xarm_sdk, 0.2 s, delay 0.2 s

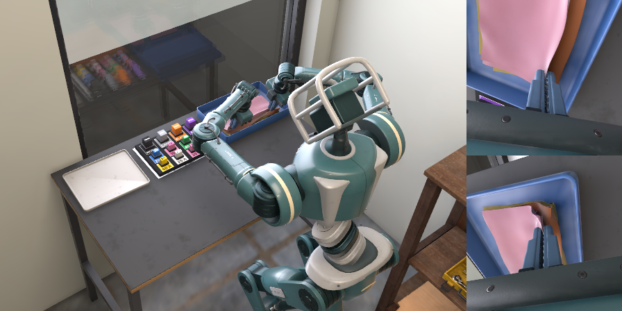R 571 -210 45, 28 2 -96, -96 -3 -28, 2. L 566 -19 46, 29 2 -96, -96 -3 -29, 2. Base. Camera -753 961 1493, 57 -43 -70, -57 -82 3
right.set_servo_cartesian([571.2, -209.9, 44.6, -163.9, 0.6, -87.9])
right.set_gripper_position(17)
left.set_servo_cartesian([565.7, -18.8, 46.1, -163.4, 0.4, -87.9])
left.set_gripper_position(18)
base.move(0.0, 0.0, 0.0)

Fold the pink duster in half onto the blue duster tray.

right.set_servo_cartesian([567.9, -209.9, 40.7, -165.2, 0.1, -87.9])
right.set_gripper_position(0)
left.set_servo_cartesian([562.0, -18.8, 43.2, -164.9, 0.4, -87.9])
left.set_gripper_position(0)
base.move(0.0, 0.2, 0.0)
